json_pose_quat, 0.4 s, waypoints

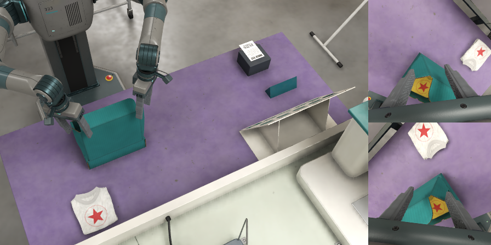R 773 -150 290, 10 18 -98, -69 -69 -20, 77. L 780 103 290, 10 -17 -98, 69 -70 19, 71. Base. Camera 1698 -226 1669, -48 27 -84, 45 89 2
{"right": {"position": [0.773, -0.150, 0.290], "rotation": [0.101, -0.920, 0.379, -0.013], "gripper": 0.077}, "left": {"position": [0.780, 0.103, 0.290], "rotation": [0.097, 0.922, 0.374, 0.014], "gripper": 0.071}, "base": [0.000, 0.000, 0.000]}

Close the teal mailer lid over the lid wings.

{"right": {"position": [0.774, -0.150, 0.244], "rotation": [0.088, -0.920, 0.381, 0.014], "gripper": 0.074}, "left": {"position": [0.782, 0.103, 0.245], "rotation": [0.086, 0.922, 0.377, -0.015]}}
